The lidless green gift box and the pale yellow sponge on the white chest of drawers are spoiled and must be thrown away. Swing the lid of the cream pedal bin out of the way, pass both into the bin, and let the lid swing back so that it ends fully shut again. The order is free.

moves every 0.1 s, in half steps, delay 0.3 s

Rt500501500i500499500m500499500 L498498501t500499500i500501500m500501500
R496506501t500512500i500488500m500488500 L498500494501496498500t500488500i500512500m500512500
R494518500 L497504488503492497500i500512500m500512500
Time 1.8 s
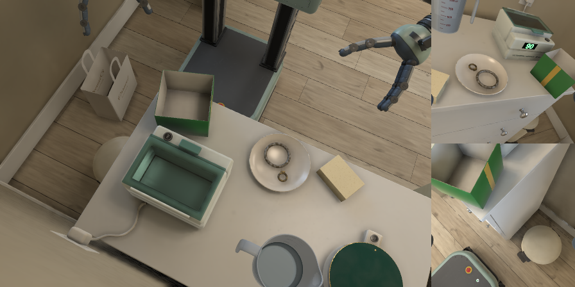C569 R451662388525581447406507466126t500425646i512574647m488574647e448622440 L589661348422539450438466571126t500575645i512426647m488426647e621641398

R485542498t500511499i500489499m500489499 L493510475504482493500t500489500i500511500m500511500
R479568497t500507499i500490499m500490499 L489518459508472490500t500492499i500510499m500510499
R472594495t500506500i500489500m500489500 L485526442512460484500t500494500i500504500m500504500
R465612493500502500500t500506500i500488500m500488500 L482530430514452482500t500494500i500504500m500504500
R460624490500508500500t500506500i500495500m500495500 L485532425515446479500t500502501i500503501m500503501
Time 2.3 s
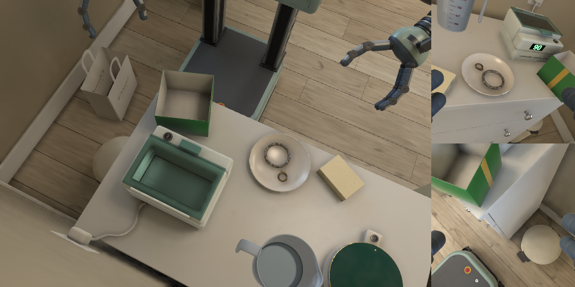C569 R449669388525581447406507466103t500439645i512559647m488559647e446627440 L589664344429543444430467563104t500561646i512440647m488440647e617641398

R455628487502516501500t500507500i500495500m500495500 L487528425515444478500t500490502i500513501m500513501
R455630485505530503500t500508500i500496500m500496500 L491524432517444477500t500498500i500502500m500502500
R454630483505544505500t500499500i500498500m500498500 L491516440517444477500t500491500i500506500m500506500
R457630484507556504500t500506501i500491500m500491500 L490510455515444478500t500503498i500495499m500495499
R462628489508562506500t500503500i500498500m500498500 L486506469515444478500t500503499
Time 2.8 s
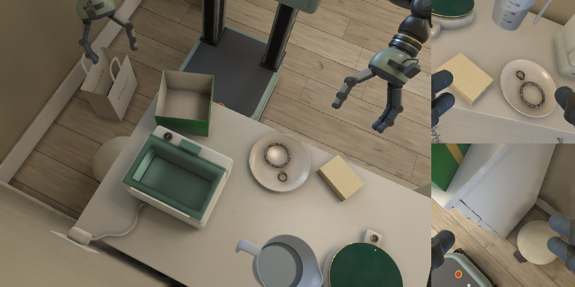C569 R440696385521582446404507474083t500448646i512548647m488548647e442648438 L587671328462560429407474527086t500553647i512450647m488450647e599639393

R469628500508566506500 L485506483515444478500
R478628510508568506500t500507499i500496500m500496500 L484508494515444478500
R485620522507564504500t500501500i500502500m500502500 L485518489515444479500
R491608529507558504500 L487532474515444479500
R497584530505546505500t500498500 L489544457513448480500
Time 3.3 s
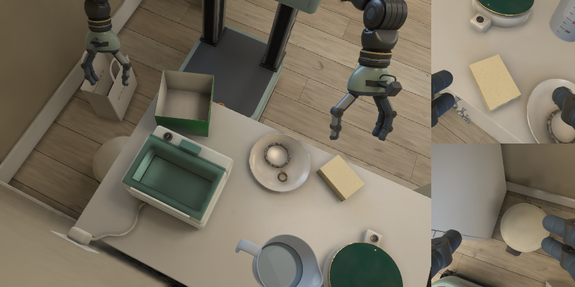C569 R431726384492585448402504521073t500453646i512544647m488544647e448669436 L585674321505572430402490483092t500555646i512446647m488446647e578635387

R500560525505534503500 L489550449513454480500
R501534518502520501500 L488548455511464485500
R501516510 L491538465508474490500
L495524481505484495500
L497510490501492498500
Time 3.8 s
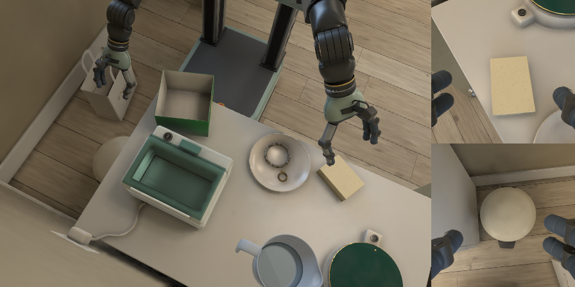C569 R430745389474587457415500552075t500454646i512545647m488545647e456683436 L583684313539575447415507448093t500556646i512446647m488446647e560641370

hold
hold
hold
hold
L501506498
L505516495
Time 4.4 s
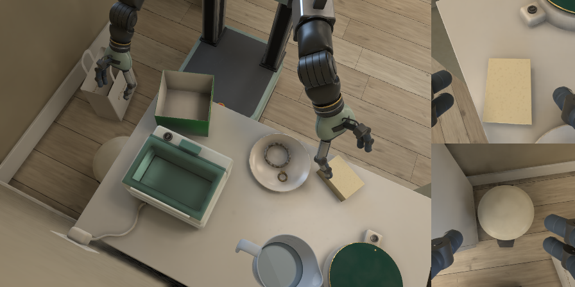C569 R430745390473587458415500553075t500454646i512545647m488545647e456683437 L582687310545575451419510442093t500556646i512446647m488446647e557643365

L508532490499502498500
L509546485
L508560481498502499500
L510568481t500492500i500506500m500506500
L511566485t500486500i500512500m500512500
L509556487i500512500m500512500
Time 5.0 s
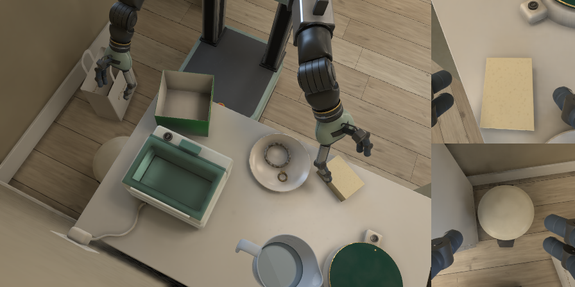C569 R430745390473587458415500553075t500454646i512545647m488545647e456683437 L584693308545575451419511442093t500556646i512446647m488446647e558650363

L506542492i500512500m500512500
L503530495i500512500m500512500
L501516498t500498500i500506500m500506500
Lt500496500i500505500m500505500
L500504500t500496500i500505500m500505500
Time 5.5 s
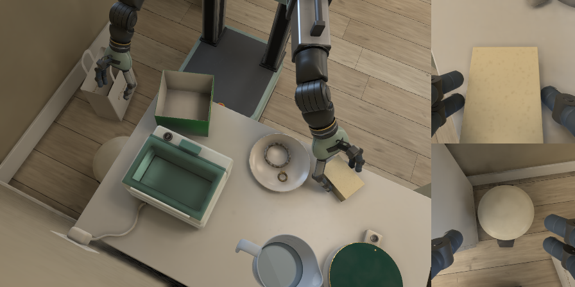C569 R430745390473587458415500553075t500454646i512545647m488545647e456683437 L585707305545574450419510442066t500542646i512459647m488459647e560660360

Lt500495500
hold
Lt500495500
Lt500495500
hold
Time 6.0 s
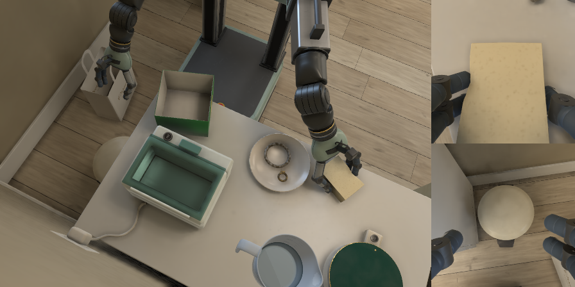C569 R430745390473587458415500553075t500454646i512545647m488545647e456683437 L585707305545574449419510443058t500540646i512465647m488465647e560661361

Lt500497500
Lt500493499i500506499m500506499
Lt500488498i500509498m500509498
Lt500488498i500509498m500510498
Lt500489498i500509499m500510499
Lt500490498i500509499m500510499
Lm500510499
L498502499500500500500t500494499i500506499m500509499
Rt500502500i500498500m500498500 Lt500497500i500504500m500507500
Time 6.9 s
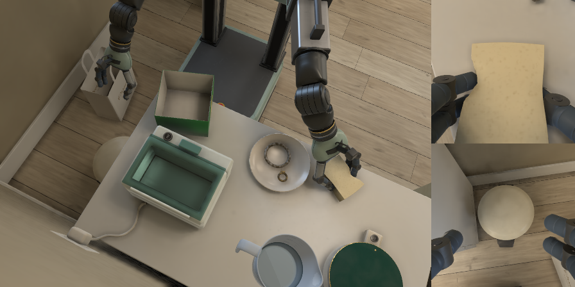C569 R430745390473587458415500553075t500454646i512545647m488545647e456683437 L586708305545574450419511442046t500532644i512471646m488468646e560661360

Rt500512500i500488500m500488500 L498496499t500499500i500502500m500505500
R499500498 L496488501t500500501m500504500
Rt500512500i500488500m500488500 L494472502i500502500
Rt500512500i500488500m500488500 L491454504t500499500m500502500
Rt500506499i500496499m500496499 L480438509500504500500i500501500
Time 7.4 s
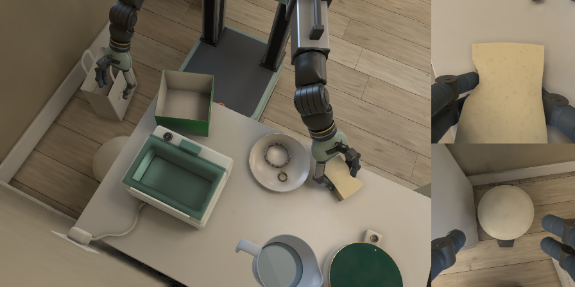C569 R430745390473587458415500553059t500462646i512538647m488538647e456683437 L586707305545574450419511442046t500534645i512471646m488470647e559660360

R498498501t500502500i500499500m500499500 L467428517501506502500
Rt500506498i500495499m500495499 L449424526502512501500t500497500
Rt500517495i500486497m500486497 L432424534502516501500t500497500
Rt500501500i500499500m500499500 L418426542504520501500
Rt500510498i500492499m500492499 L409430547505524503500
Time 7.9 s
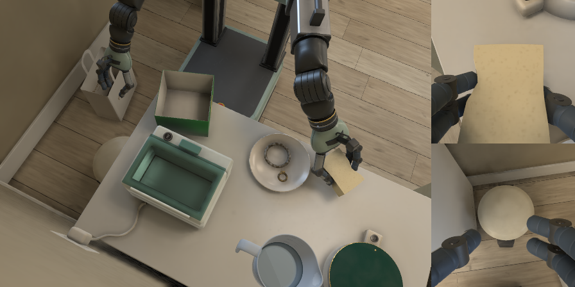C569 R430745390473587458415500553041t500471645i512529646m488529646e456683436 L580694307543574449417510446050t500536646i512470647m488469647e556649364

Rt500492503i500504502m500504502 L403436550505526503500t500496499
Rt500495502 L400444553505526503500t500495499i500503499m500503499
L396456554502528501500
L392470555502528501500i500503500
L389482556501528502500
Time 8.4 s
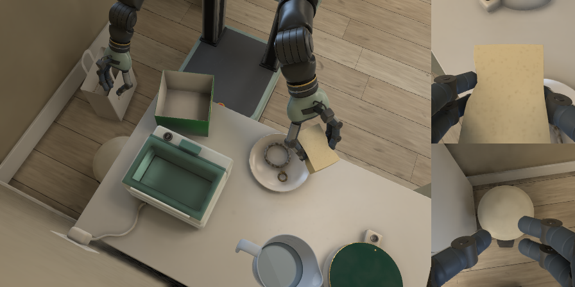C569 R429745390473587458415500553027t500479644i512522646m488522646e456683436 L562680317533576445409511460050t500537646i512470647m488469647e548639373

L387488556500528500500m500504500
L387492558500530500500
L387494558500530500500m500503500
L387494558501530502500t500497500
L387494556501528502500
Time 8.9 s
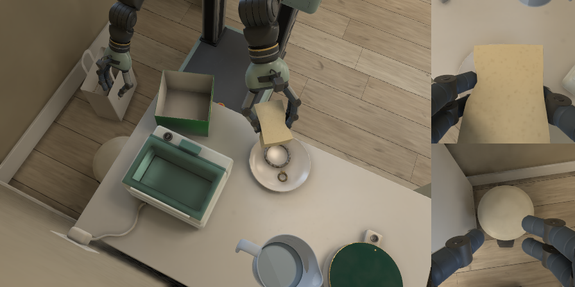C569 R429745390473587458415500553034t500474646i512525647m488525647e456683436 L534675330519577439402511483049t500536645i512470647m488470647e532633390

L392494553502526499500
L403494548502524499500
L425496538500520500500i500502500m500502500
L449496526501514502500
L471498514501508502500
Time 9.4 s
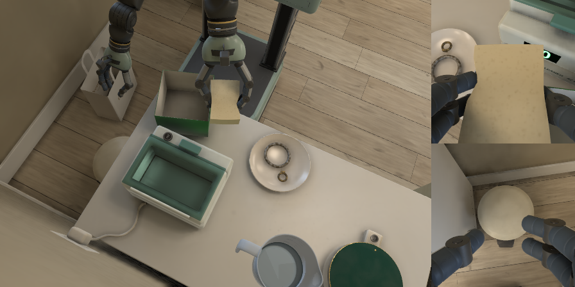C569 R429745390473587458415500553034t500474646i512525647m488525647e456683436 L509673343506577437401511504050t500537646i512470647m488470647e519632401

L487498505
hold
hold
hold
L492500502
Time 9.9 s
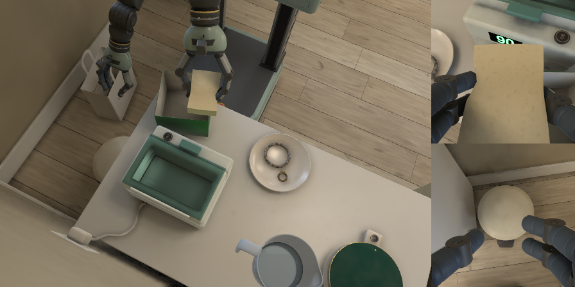C569 R429745390473587458415500553034t500474646i512525647m488525647e456683436 L501673346501577437401510511051t500537646i512469647m488469647e516632404

L481504507500502500500
L464508513
L453514516498504501500
L449522518
L451532517496504501500
L464538512
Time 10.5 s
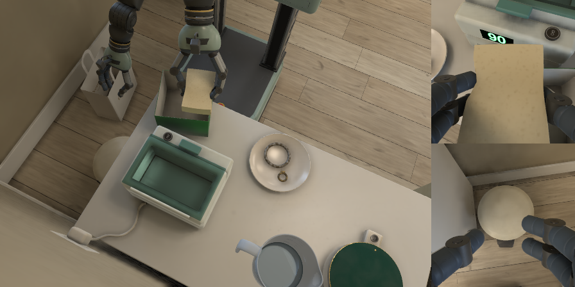C569 R429745390473587458415500553034t500474646i512525647m488525647e456683436 L496675348500577436401510512051t500537646i512469647m488469647e512633405

L479540507
L490534503t500497499
L496526501500500500500
L500514500t500499500i500499500m500499500
Lt500503500i500494499m500494499
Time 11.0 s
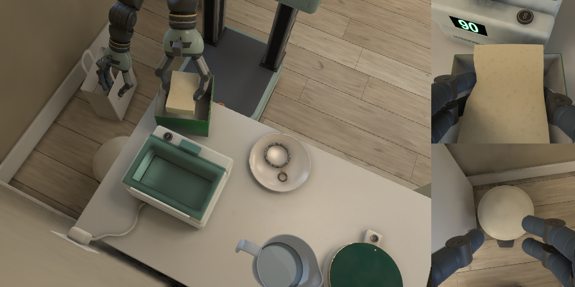C569 R429745390473587458415500553034t500474646i512525647m488525647e456683436 L489683351499576435401510513051t500537646i512469647m488469647e507640408

Lt500505500i500490499m500490499
Li500491499m500491499
Lt500503500i500493500
Li500497500
Lt500501500i500499500m500499500
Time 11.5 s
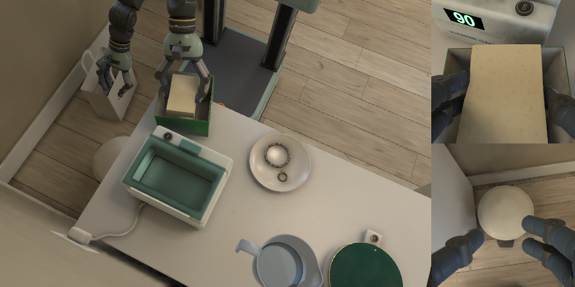C569 R429745390473587458415500553034t500474646i512525647m488525647e456683436 L489685351499576435401510513064t500542646i512461647m488460647e507642408

Li500501500
Lm500501500
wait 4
L500490500
L500478500
L504458501502498499500
L513442501t500506500i500494500m500494500
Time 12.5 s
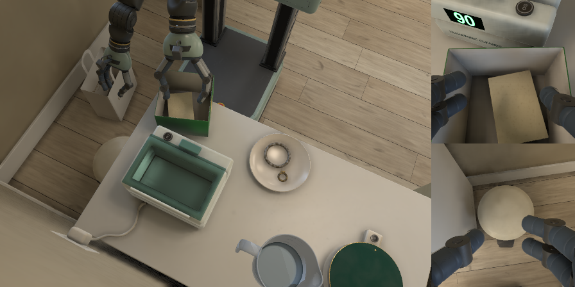C569 R429745390473587458415500553034t500474646i512525647m488525647e456683436 L489685351499576435401510513067t500543646i512458647m488459646e507641408

L529432501505494503500t500516500i500484500m500483500
L550428501507490504500i500484500m500484500
L573430502512484505500
L592434503512484507500
L599440501510486506500
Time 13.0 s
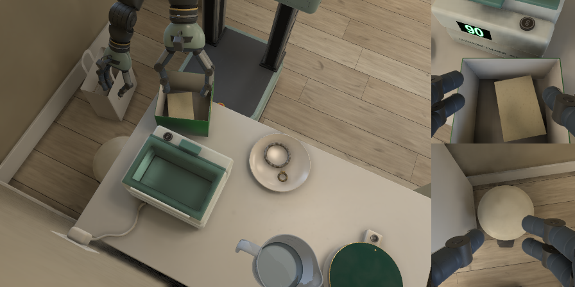C569 R429745390473587458415500553034t500474646i512525647m488525647e456683436 L491675351500577436401510512078t500548646i512453647m488453647e508634407

L600442497507488504500
L596444489507490502500
L598444487505492503500
L600444488504494501500
L607442491504494501500
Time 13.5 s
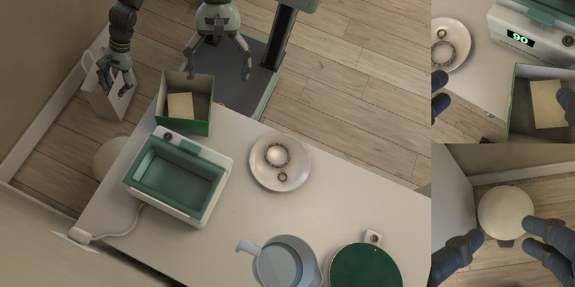C569 R429745390473587458415500553034t500474646i512525647m488525647e456683436 L512660351503582443400504501099t500559646i512442647m488442646e525619404

L611442496504494501500
L615444503504494501500
L619444512504494501500
L621444520504494501500
L622444530502494501500
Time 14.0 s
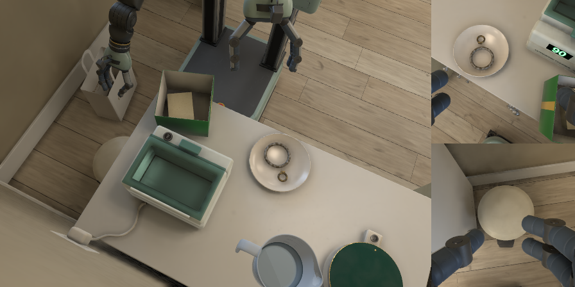C569 R429745390473587458415500553034t500474646i512525647m488525647e456683436 L536647349503584446400502497099t500559646i512442647m488442646e544608402

L617444538502494501500
L607448545504494501500
L590456543
L566466530
L543478516502498499500
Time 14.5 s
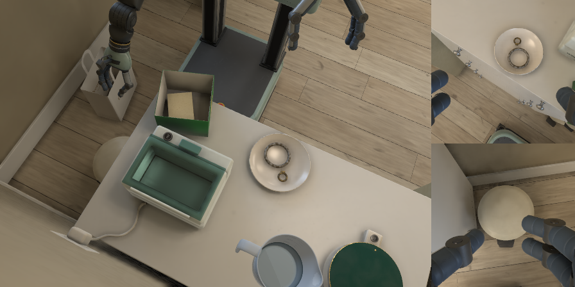C569 R429745390473587458415500553034t500474646i512525647m488525647e456683436 L563635356504586449400500493099t500559646i512442647m488442646e564598406

L522488505
hold
L502498499
hold
hold
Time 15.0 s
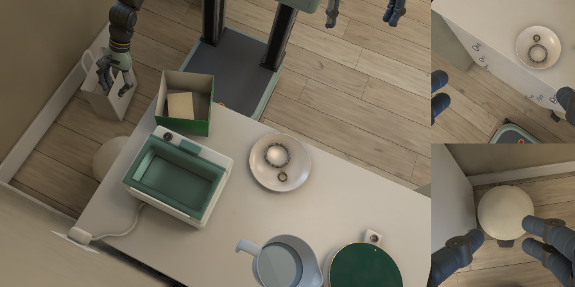C569 R429745390473587458415500553034t500474646i512525647m488525647e456683436 L576629361505587450400500491099t500559646i512442647m488442646e571594409

R500500500
R500506500e500506500 L498504501e500506500
R500512500e500514500 L498512501e498514499
R500520500e500522500 L500520500e500522500
R500528500e500530500 L499528498e499528498
R500536500e500536500 L500534500e500536500
R500542500e499542498 L500542500e500542500
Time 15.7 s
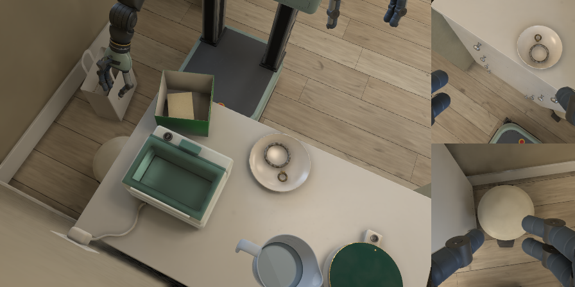C569 R430747390473587458415500553034t500474646i512525647m488525647e456685436 L576630361505587450400500491099t500559646i512442647m488442646e571596409

R500550500e499550498 L500550500e500550500
R499554498e499554498 L500554500e500554500
R499550498e499550498 L498550501e500552500
R500548500e500548500 L498548501e500550500
R500544500e500546500 L499544498e499546498
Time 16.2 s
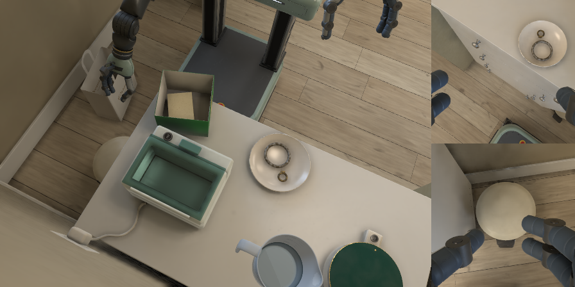C569 R430757390473587458415500553034t500474646i512525647m488525647e456695436 L576640361505587450400500491099t500559646i512442647m488442646e571606409

R498548501e500550500 L499548498e499550498
R498550501e500552500 L500552500e500552500
R500546500e500546500 L500546500e500548500
R500542500e500544500 L500542500e500542500
R500538500e500540500 L500536500e499538498
